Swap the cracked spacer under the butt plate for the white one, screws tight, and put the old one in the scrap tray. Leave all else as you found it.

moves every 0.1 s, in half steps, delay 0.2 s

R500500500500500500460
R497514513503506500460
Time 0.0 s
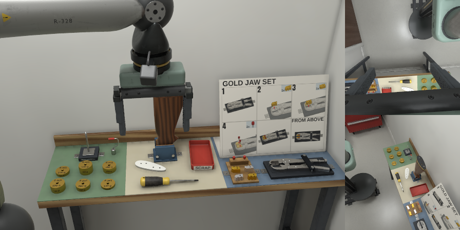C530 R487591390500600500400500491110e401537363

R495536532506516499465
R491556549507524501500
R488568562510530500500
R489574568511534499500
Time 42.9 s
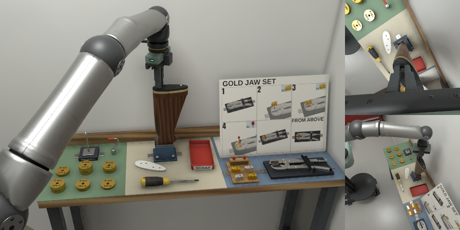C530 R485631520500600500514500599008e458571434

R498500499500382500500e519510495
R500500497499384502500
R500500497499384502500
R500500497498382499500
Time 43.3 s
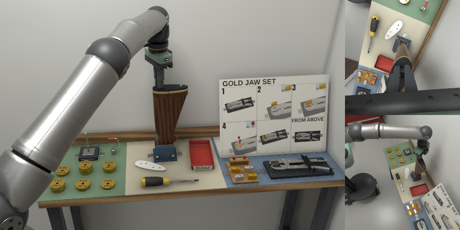C530 R485631520500600500432500573008e461572433

R500500497498382499500
R500500497500384500500
R500500497500382500500e517510498
R500500497498382499500
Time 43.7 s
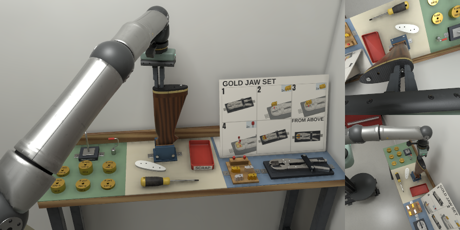C530 R485631521500600501400500492008e463573432

R500500497498384499500
R500500497498384499500
R501500498497384500500e511516499
R501500498497382500500
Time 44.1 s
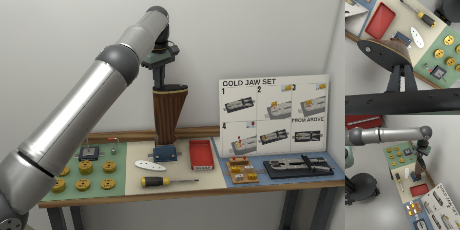C530 R485631520500600500453501412008e466575432

R501500498500382500500
R501500498500384500500
R501500498500382500500
R501500498500390500510e511512499
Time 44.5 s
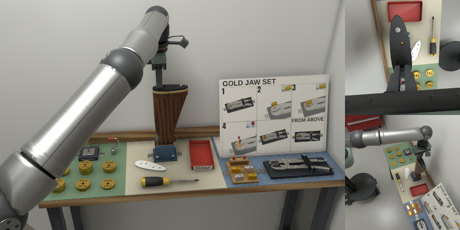C530 R485631520500600500529500404008e468578432

R501500498500434500507
hold
R497498500500498500500
hold
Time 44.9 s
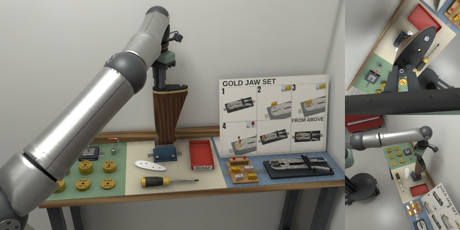C530 R485631520500600500573500431015e469579431

hold
hold
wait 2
R500500500500548500500
R500500500500598500500
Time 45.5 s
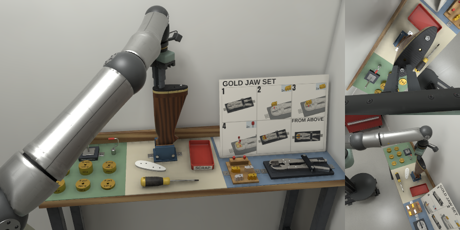C530 R485631520500600500573500431015e469579431

R500500500500616500500
R500502500500616500500e494494501
R500500500500616500500
R500500500500616500500
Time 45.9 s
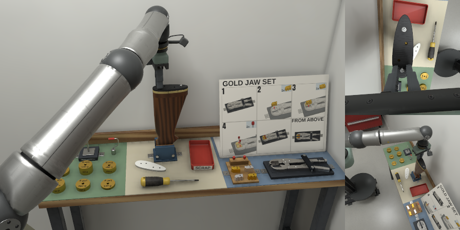C530 R485631520500600500501500400015e467577432

R500498500500618500500
R500500500500618500500
R500500500500616500500e493496502
R499500502500616500500
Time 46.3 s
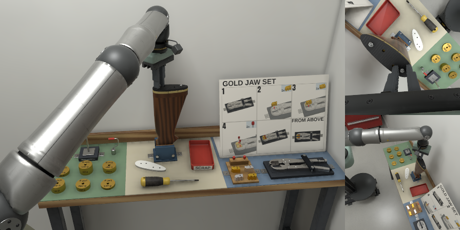C530 R485631520500600500422500437015e465575432

R500502500500618500500
R500500500500618500500
R501500498500616500500
R500498500500618500500e492494501
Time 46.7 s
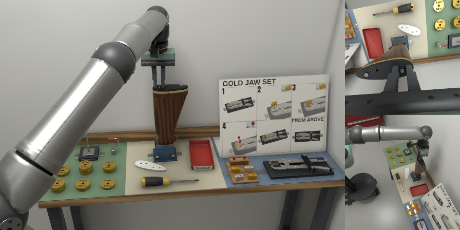C530 R485631520500600500402500521015e462573433

R500500500500618500500
R500500500500616500500
R499500502500616500500
R500500500500618500500
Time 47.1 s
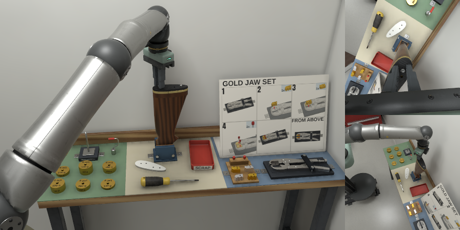C530 R485631520500600500455500589015e460572434

R500500500500618500500
R501500498501608498485e493492499
R500500500501566498500
R500500500500514500500
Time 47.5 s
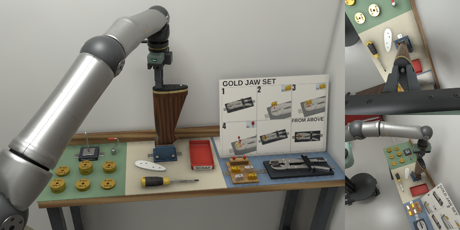C530 R485631520500600500539500592009e457571434

R500500500500454500500
R500500500500408500500
R501500498500386500500
R501500498499382502500
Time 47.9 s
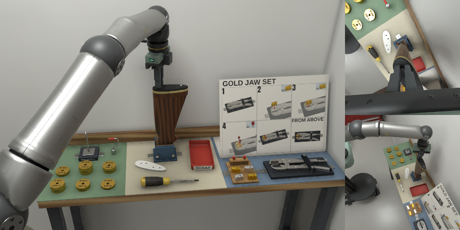C530 R485631520501600500514500599008e458571434

R501500498499384502500e517512498
R500500500500384500500
R500500500500382500500
R500500500500382500500
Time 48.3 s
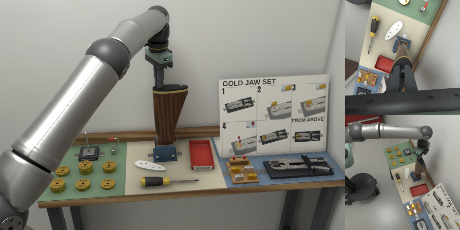C530 R485631520500600500432500573008e461572433

R500500500500382500500e517510495
R500500500500382500500
R500500500500384500500
R500500500500384500500
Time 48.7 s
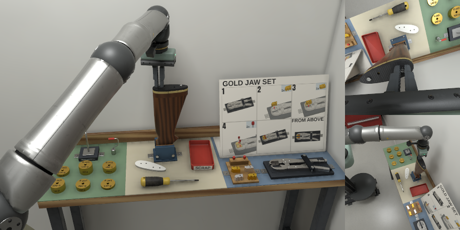C530 R485631520500600500400500492008e464574432

R500500500500382500500
R500500500500382500500e512512497
R498500499500382500500
R498500499500382500500
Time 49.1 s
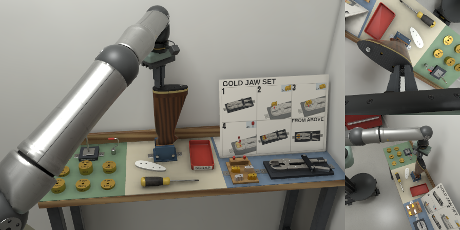C530 R485630520500600500444500417008e466576432

R498500499500384500500
R498500499500384500500e511512499
R500500500500382500500
R500500500500390500500
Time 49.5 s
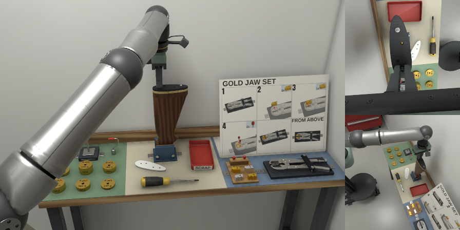C530 R485630520500600500529500404008e468578432

R500498500500434500500
R500496500500478500500
R498496499500496500500
hold
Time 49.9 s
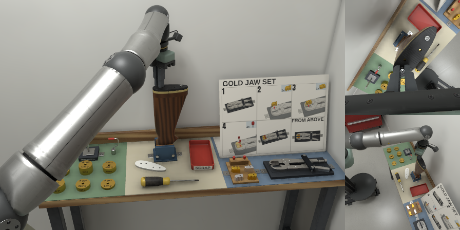C530 R485630520500600500573500432008e469579432

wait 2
R500502500
R502504501500500500510
R502504501500500500508
R500500500500508500500
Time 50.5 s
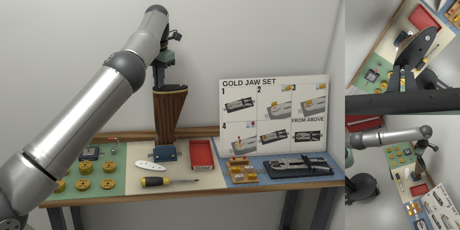C530 R485630520500600500573500432011e469579432

R498494499500546500504
R500488500500588500500
R500486500500608500500e492494504
R502488501500610500500e490496502
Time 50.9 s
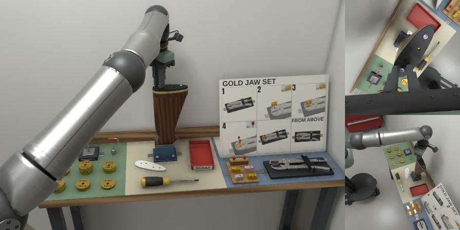C530 R485630520500600500555500416020e467578432

R506492499500610500500e491496505
R510496500500610500500
R514500501502610501500
R519500502503610500500
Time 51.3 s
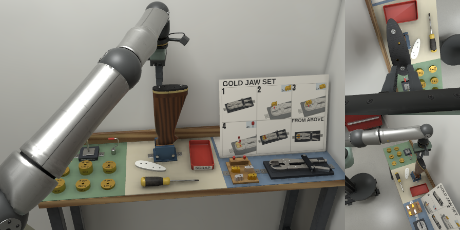C530 R486627520500600500464500407020e466577433

R522500502503610500500
R524500502503608500500
R527500501503610500500
R527500501502610501500e498518509
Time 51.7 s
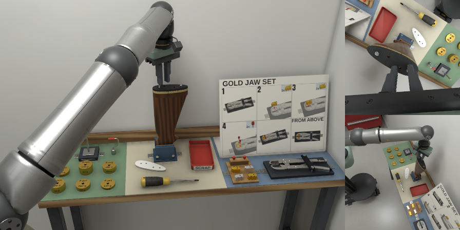C530 R490627521501600502411501454020e464577434

R527500501503610503500
R529502503503610503500
R526498503504608501500
R525502504504610501500
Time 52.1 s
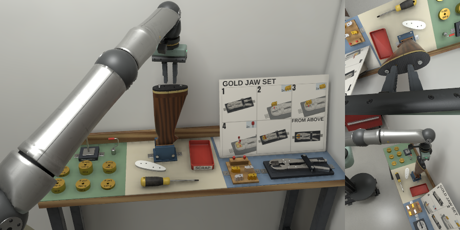C530 R496627521501600503407500536020e463580436

R523502500503610503500
R520500501505610504500
R517498501505610504500
R512500502505608504500
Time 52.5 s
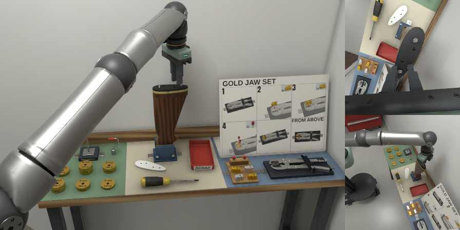C530 R501627522502600504465497594020e462584439

R506508502503608505500
R506510499503610505500
R503514500503610505500
R499514502502610504500
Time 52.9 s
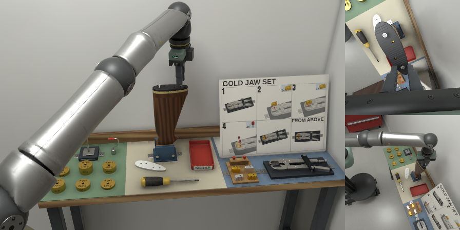C530 R504628522502600505546495589020e462586440

R500510500502610504500e502498494
R499508502503602505500e506494492
R501502498503564503500
hold
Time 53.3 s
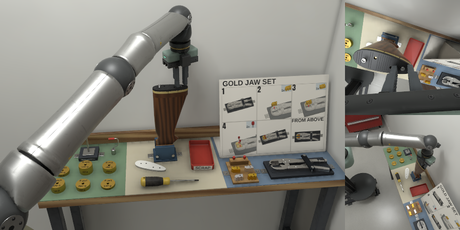C530 R504631522503600504596496526020e462585439

hold
R502500501500500500500
hold
hold
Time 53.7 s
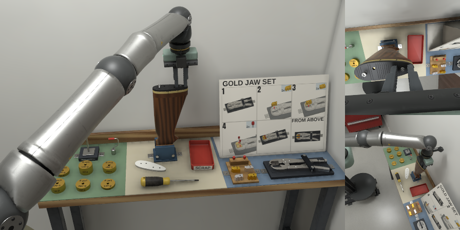C530 R504631522503600505600497508020e462585439

R500500497500498500487
R500502497500490500500
R500500500498450499500
R500500500497408495500
